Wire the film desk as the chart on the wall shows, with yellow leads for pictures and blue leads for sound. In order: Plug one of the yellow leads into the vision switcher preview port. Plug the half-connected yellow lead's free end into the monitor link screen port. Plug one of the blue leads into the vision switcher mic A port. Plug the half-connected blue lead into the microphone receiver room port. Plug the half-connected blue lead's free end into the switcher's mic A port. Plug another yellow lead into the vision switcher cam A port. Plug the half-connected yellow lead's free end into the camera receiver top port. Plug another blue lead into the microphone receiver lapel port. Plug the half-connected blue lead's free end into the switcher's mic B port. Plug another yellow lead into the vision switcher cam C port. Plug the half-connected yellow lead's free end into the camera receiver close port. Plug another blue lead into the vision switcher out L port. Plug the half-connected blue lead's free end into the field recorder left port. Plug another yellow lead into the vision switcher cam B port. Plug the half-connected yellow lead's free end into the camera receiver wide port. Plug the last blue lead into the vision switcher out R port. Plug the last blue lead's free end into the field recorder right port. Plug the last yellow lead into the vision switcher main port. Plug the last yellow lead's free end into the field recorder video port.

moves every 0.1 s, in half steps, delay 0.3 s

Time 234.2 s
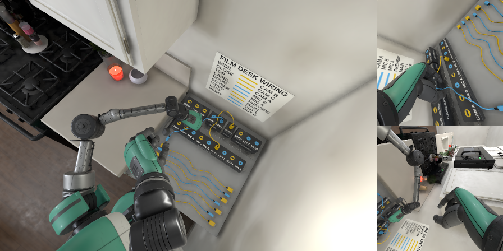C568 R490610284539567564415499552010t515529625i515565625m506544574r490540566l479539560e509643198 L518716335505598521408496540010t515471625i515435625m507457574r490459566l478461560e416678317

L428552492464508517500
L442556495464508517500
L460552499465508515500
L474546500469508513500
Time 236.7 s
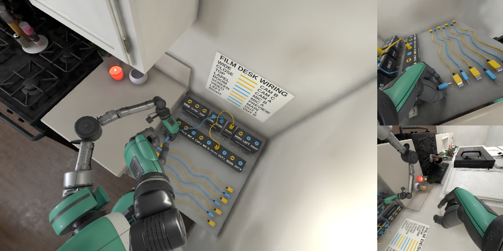C568 R490610284539567564415499552010t515529625i515565625m506544574r490540566l479539560e509643198 L491751331482594471415500552010t515471625i515435625m507457574r490459566l478461560e408696320

Li500505500
Lt500494500i501507500
Lt500495500i501507500
Lt499494500
Lt500492497i501509497m500500499r500500499l501499499
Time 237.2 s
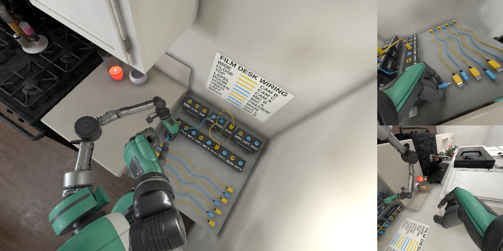C568 R489610284539567564415499552010t515529625i515565625m506544574r490540566l479539560e509643198 L491751331482594471415500552004t515466625i515437626m507457574r490459566l478461560e408696320

Lt501484493i503516493m500500497r500500497l501500497
L500502500t502477490i504522490l501500497
L500496500m500500497r500500497l501500497
L500488500m500500497r500500497l501500497
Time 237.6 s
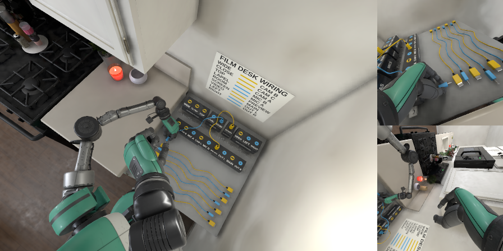C568 R489610284539567564415499552010t515529625i515565625m506544574r490540566l479539560e509643198 L491751331482594471415500552001t515465626i516441627m507457574r490459566l478461560e408696320

L500478500t502481493i503518493m500500497r500500497
L500474500t501487496i502512496m500500497r500500497l500500498e502486500
L500482498t501489497i501509497m500500497r500500497l500500498
Li502510497m500500497l500499498
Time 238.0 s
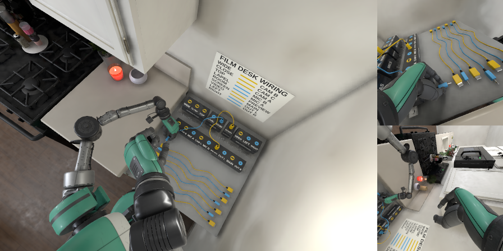C568 R490610284539567564415499552010t515529625i515565625m506544574r490540566l479539560e509643198 L491750331482594471415500552000t515464624i516443625m507457570r490460562l479461556e408696320

Lm500500497r500499497l500499498
Lm500500497
hold
L500500500500498500500t501490497i501511496m500499498r500499499l500499499
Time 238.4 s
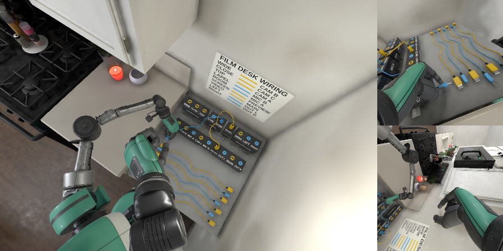C568 R490610284539567564415499552010t515529625i515565625m506544574r490540566l479539560e509643198 L491747331482594471415500552000t515464625i516442626m507456566r490460559l479461553e408694320

L502498498500492500500
L506498495500484500500
L511496493500474500500r499499499l500499500
L513496491500466500500
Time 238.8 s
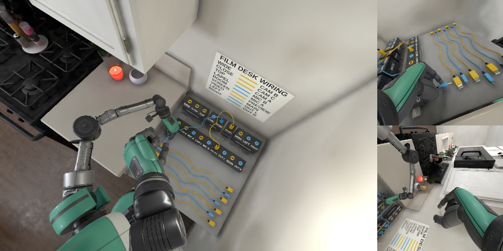C568 R489610284539567564415499552010t515529625i515565625m506544574r490540566l479539560e509643198 L491747331482594471414500552000t515464625i516441626m507456563r490459557l479460551e408694320

L515494487500462500500
L519494486500462498500
L521494484500462498500
L524496482500462500500e480488496
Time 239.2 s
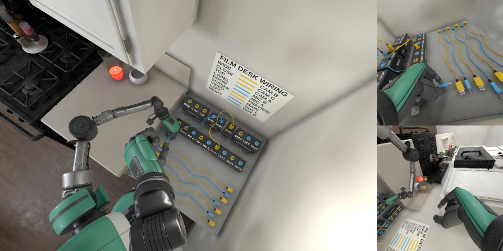C568 R490610284539567564415499552010t515529625i515565625m506544574r490540566l479539560e509643198 L493746329487594468407500536000t515464625i516442626m507455563r490458556l478458551e403694320

L524496482500462500500
L524496482500462500500
L523496484500462500500
L524498482500462500500
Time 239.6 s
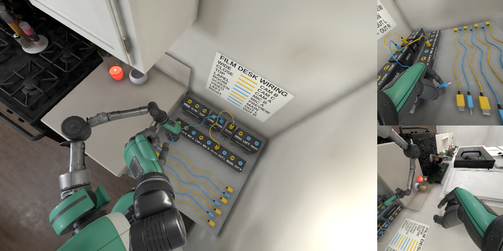C568 R489610284539567564415499552010t515529625i515565625m506544574r490540566l479539560e509643198 L498745326497594466400500509000t515464625i516442626m507455563r490458556l478458551e397693319

L524498482502462500500
L524498482502462500500
L524498482500462500500
L524500480500462500500
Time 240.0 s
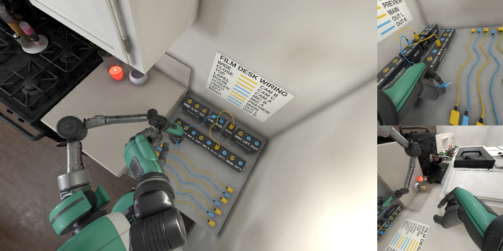C568 R489610284539567564415499552010t515529625i515565625m506544574r490540566l479539560e509643198 L503745323506594466402500481000t515464625i516442626m507455563r490458556l478458551e394691318

L524500480500462500500
L524502482500462500500
L524504482500462500500
L524504482500462500500
